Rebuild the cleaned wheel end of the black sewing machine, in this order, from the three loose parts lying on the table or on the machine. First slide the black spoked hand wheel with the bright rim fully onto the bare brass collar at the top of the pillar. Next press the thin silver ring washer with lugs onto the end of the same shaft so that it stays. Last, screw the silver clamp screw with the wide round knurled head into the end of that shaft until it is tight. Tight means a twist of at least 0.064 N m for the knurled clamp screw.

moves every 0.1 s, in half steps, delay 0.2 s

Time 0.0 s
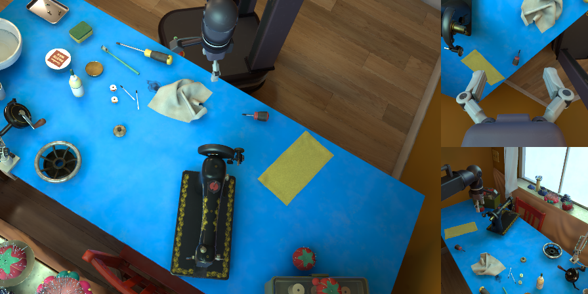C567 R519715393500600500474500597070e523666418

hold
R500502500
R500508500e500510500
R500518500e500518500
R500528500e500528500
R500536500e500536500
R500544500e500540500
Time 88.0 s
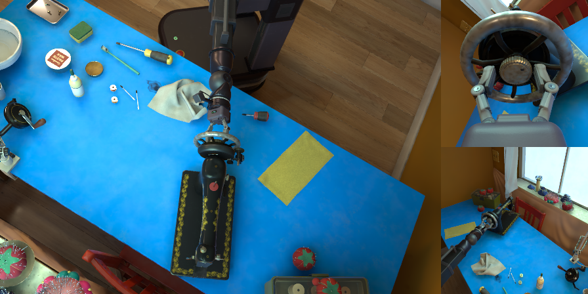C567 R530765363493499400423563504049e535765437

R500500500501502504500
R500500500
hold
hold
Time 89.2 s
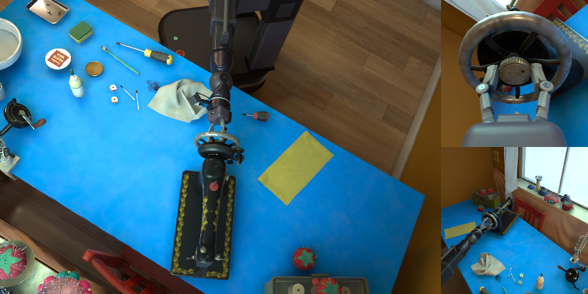C567 R530765363492500400448585504040e535765437

R506494499490498396500
R506494499491500392500
R504492499489500389500
R502492500489500389500
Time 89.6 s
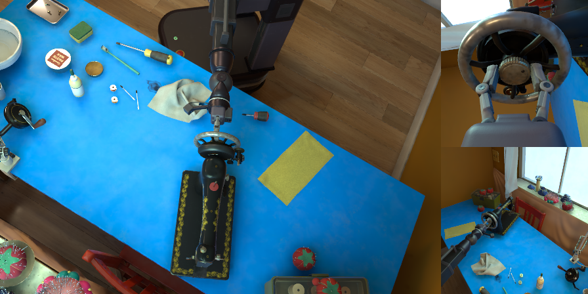C567 R530766363492501400521598499041e535765438

R500492500489500389500
R498492502489500389500
R496496501489502389500
R496496501489502391500
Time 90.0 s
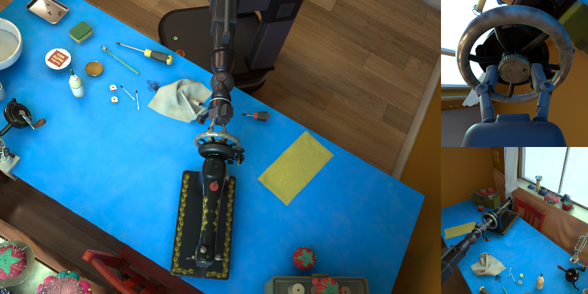C567 R531766363492501400585552494041e536765437

R496498501489502391500
R496498501490502394500
R496498501490502398500
R496498501491502400500
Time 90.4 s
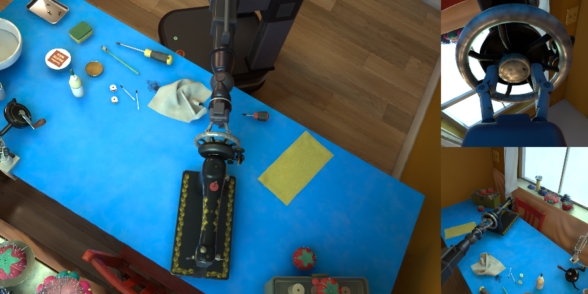C567 R531766363493501400596473493041e536765437

R496498501491502400500
R498498502491502404500
R498498502493502420500
R498498502494502443500
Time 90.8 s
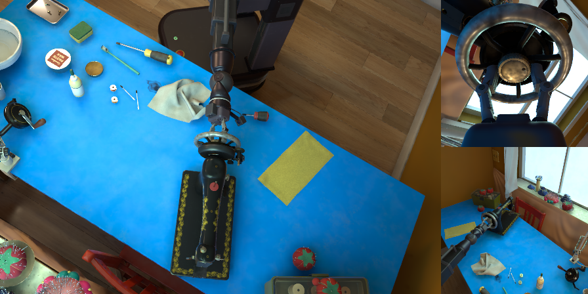C567 R531766363493501400552415495041e535765437

R498498502496502469500
hold
hold
hold
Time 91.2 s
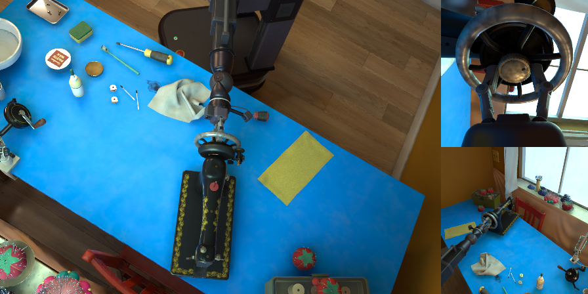C567 R531766363493502400518402497041e535765437

R498496502498500500510
R498496502498500500508
hold
hold
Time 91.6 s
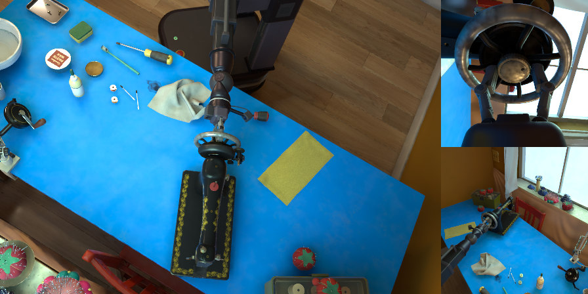C567 R531765363493501400518402498047e535765437

R498500502499500504500
R500500502503500537500
R500500502506502574500
R500500502507502596500
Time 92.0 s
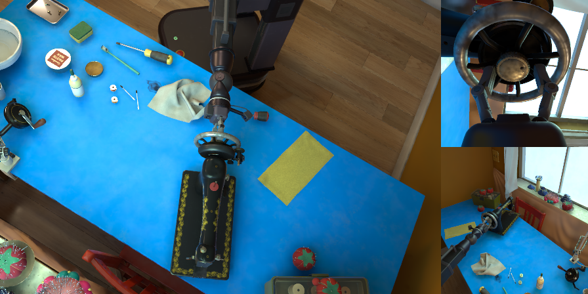C567 R531765363493501400523403498049e535765437

R500500502508500602500
R500500500508500604500
R500500498508500606500
R498500498507500596500
